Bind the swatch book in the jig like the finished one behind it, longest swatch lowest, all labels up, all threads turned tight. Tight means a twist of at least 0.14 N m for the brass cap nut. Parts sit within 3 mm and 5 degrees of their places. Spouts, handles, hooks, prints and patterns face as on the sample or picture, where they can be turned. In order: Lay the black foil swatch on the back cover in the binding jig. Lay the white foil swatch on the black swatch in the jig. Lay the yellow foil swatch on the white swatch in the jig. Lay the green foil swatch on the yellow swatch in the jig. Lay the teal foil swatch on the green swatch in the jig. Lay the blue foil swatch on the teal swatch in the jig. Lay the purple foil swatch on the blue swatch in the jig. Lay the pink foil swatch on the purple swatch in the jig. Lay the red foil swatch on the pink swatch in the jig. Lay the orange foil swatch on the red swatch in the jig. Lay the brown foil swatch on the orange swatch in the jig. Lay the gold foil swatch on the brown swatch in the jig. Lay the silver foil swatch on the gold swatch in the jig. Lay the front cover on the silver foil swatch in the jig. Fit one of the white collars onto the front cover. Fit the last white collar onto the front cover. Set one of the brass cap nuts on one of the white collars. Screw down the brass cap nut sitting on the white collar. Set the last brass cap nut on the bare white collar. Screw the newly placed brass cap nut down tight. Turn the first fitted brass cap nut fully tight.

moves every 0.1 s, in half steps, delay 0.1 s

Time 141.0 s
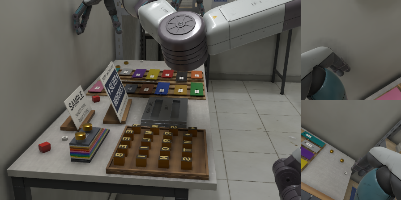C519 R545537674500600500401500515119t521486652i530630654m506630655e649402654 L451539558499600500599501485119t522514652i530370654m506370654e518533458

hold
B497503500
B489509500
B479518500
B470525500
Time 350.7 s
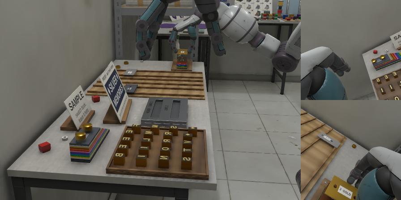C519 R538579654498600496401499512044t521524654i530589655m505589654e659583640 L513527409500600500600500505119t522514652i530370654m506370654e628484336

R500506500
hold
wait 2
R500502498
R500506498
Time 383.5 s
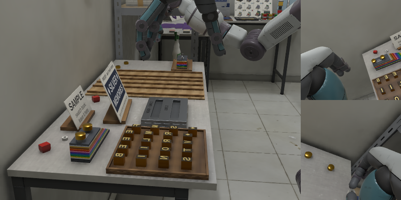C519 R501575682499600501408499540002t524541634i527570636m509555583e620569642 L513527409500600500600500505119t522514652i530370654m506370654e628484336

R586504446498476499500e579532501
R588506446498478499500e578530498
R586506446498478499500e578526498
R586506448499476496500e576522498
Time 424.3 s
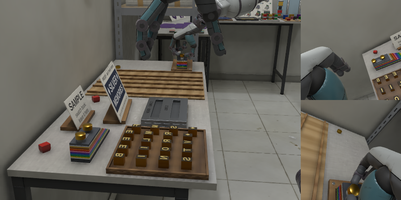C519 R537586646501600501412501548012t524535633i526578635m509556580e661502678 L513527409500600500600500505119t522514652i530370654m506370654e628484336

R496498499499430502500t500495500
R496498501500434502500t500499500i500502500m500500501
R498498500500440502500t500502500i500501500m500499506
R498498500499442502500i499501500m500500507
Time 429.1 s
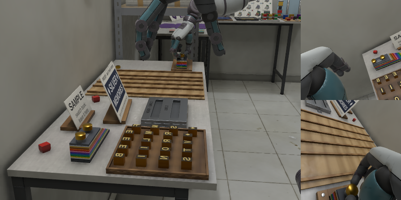C519 R535586645500600500423500436011t524534634i526577635m509554593e660501678 L513527409500600500600500505119t522514652i530370654m506370654e628484336

R504500501498552500500t501509497i501494497
R502498500498556500500t501507498m500500496
R502498500500556500500t501507498i501493498m500500496
R501498498500556500500t501507498m500500496
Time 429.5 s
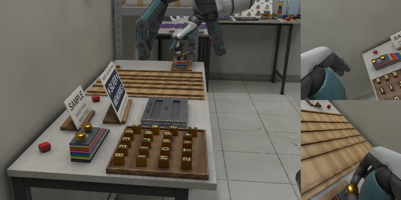C519 R536586646501600500405501470008t524537633i526577634m509554588e666500678 L513527409500600500600500505119t522514652i530370654m506370654e628484336

R501498498500556502500i501492497m500500496
R502500500500558502500t502508498m500500496
R502500500500560500500
R501500498500566500500t502508497m500500497
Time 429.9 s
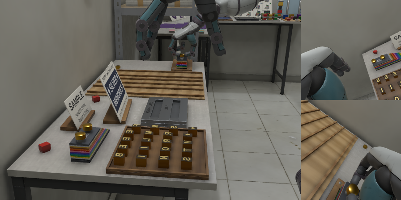C519 R536586646501600499401501511008t523537633i526576635m509554583e668499678 L513527409500600500600500505119t522514652i530370654m506370654e628484336

R501500498502572500500
R501500498502580500500m500501498
R503500497502592500500e425514496
R503500497502590500500t501505498i501494498
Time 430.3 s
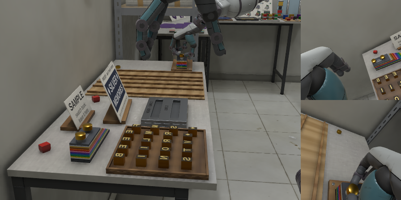C519 R537586646500600499421501562008t523537633i526577635m509555580e662502678 L513527409500600500600500505119t522514652i530370654m506370654e628484336

R500500498502544500500t500501500i500498500
R500500498503486497500t500499500i500500499m500499501
R500500500503440497500i500501500
R500500500502414500500t500499500
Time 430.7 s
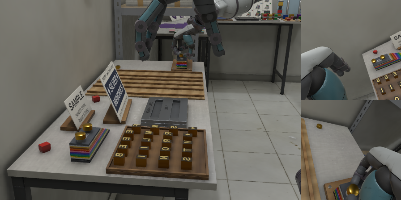C519 R537585646500600500433500574010t523536633i526578635m509554580e654503678 L513528409500600500600500505119t522514652i530370654m506370654e628484336

R499500502500414502500t500499500i500501500
R499498502499424502500t500496500i500503499
R498498500498432500500t500496500i499504499
R496498501498436500500t500498500i500502499
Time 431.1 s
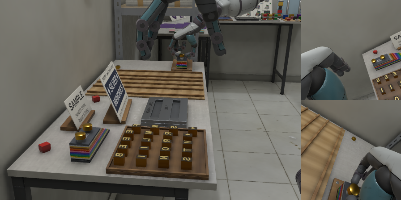C519 R537586646501600501403501524013t523533633i526581635m509554580e665500678 L513527409500600500600500505119t522514652i530370654m506370654e628484336

R496500501499438502500t501501500i500501500m500500505
R499500502499442502500m500500508
R499500502500444500500i500500501m500500508
R496500501500444500500t500503500i500498501m499501508
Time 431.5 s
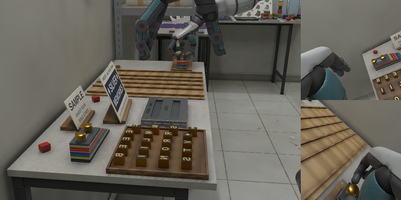C519 R536586646500600501402501480014t524533633i526582635m509554587e668499678 L513527409500600500600500505119t522514652i530370654m506370654e628484336

R496500499500442500500t500505500i500496500
R496500499500442500500i500495500
R498498500500442498500t500499500i501495500m500500501e461504499
R498498499498464499500i500498500
